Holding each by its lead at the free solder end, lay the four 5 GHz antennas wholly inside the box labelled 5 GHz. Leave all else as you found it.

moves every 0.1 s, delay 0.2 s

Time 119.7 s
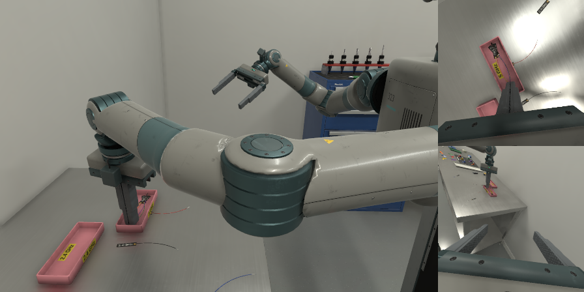C521 R504558531431549446430475567128e621572575 L448599393500599515594505467001e511538327

hold
hold
hold
hold
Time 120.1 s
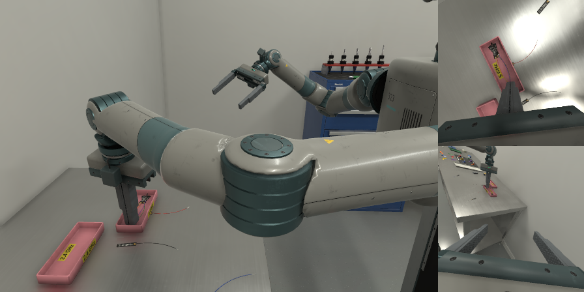C521 R504558531431549446430475567128e621572575 L448599393500599515594505468001e511538327

hold
L501499499500500500509
hold
L501498499
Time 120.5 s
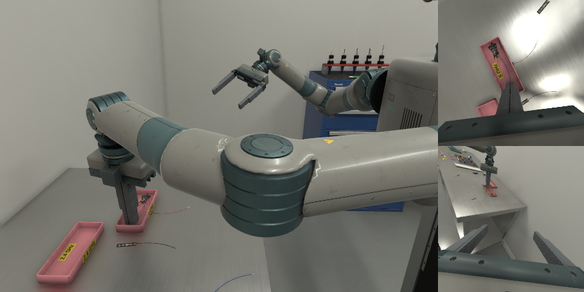C521 R504558531431549446430475567128e621572575 L448599393500599515594505468003e511538327

L501493499
L501487499
L501476498501500500500
L500468496502500501500
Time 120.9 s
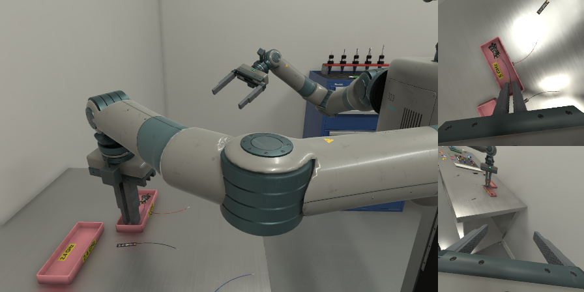C521 R504558531431549446430475567128e621572575 L448598393500599515594504467009e511537327

L498464491508500504500
L497466487515500507540
L496469482520500508540
L495471481522499509540
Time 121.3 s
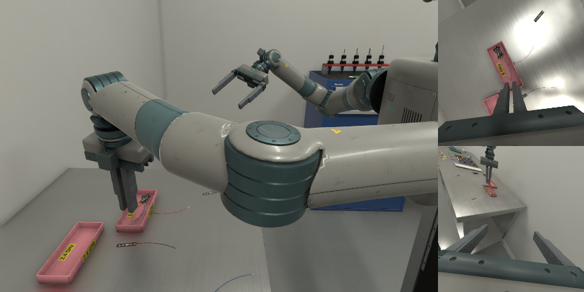C521 R504558531431549446430475567128e621572575 L447588392498598519594508468014e512533325

L496475483519499507529
L497481488515499506500
L499488493
hold
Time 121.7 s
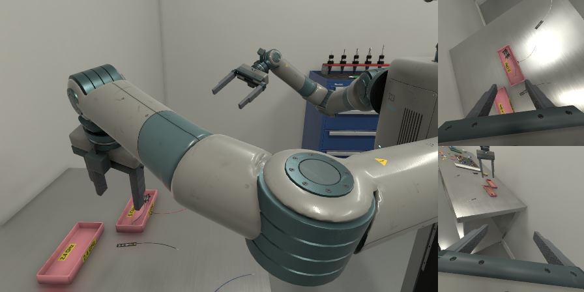C521 R504558530431549446430475567128e621572575 L445579386489590542593525473078e518536308

hold
hold
L501499499
hold
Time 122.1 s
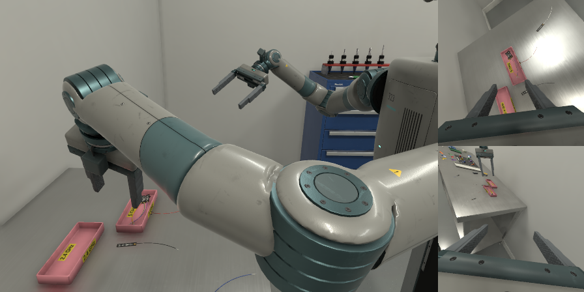C521 R504558531431549446430475567128e621572575 L445577385487588546593528474078e520537304

hold
hold
hold
hold
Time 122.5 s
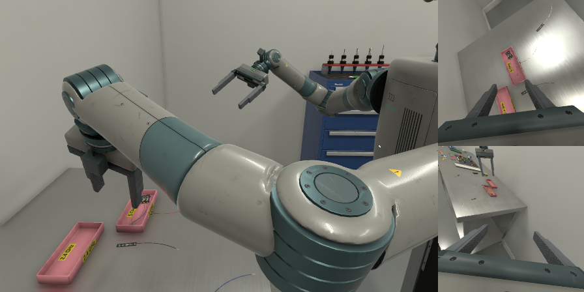C521 R504558531431549446430475567128e621572575 L445577385487588546593528474078e520537304

hold
hold
hold
hold
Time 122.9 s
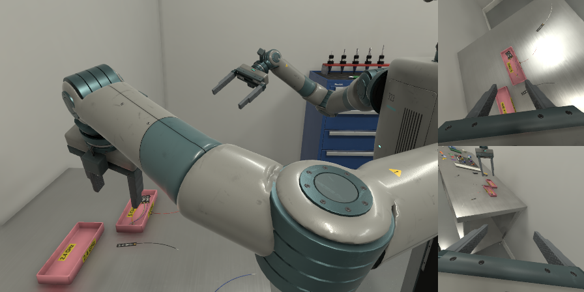C521 R504558531431549446430475567128e621572575 L445577385487588546593528474078e520537304

hold
hold
hold
hold
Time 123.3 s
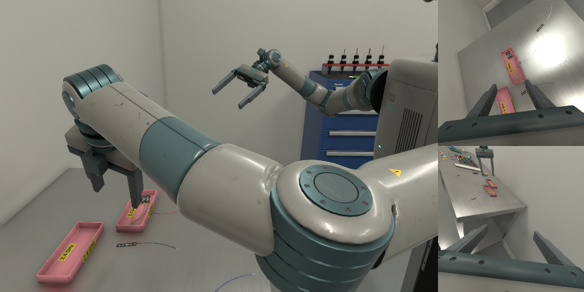C521 R504558531431549446430475567128e621572575 L445577385487588546593528474078e520537304

hold
hold
hold
hold
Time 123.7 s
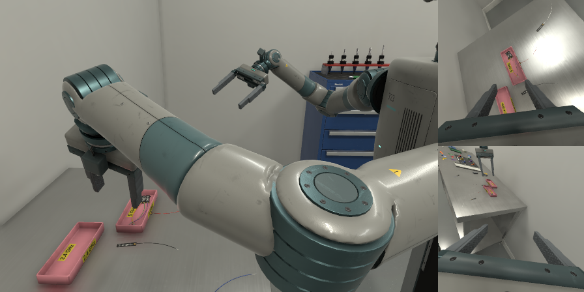C521 R504558531431549446430475567128e621572575 L445577385487588546593528474078e520537304

done
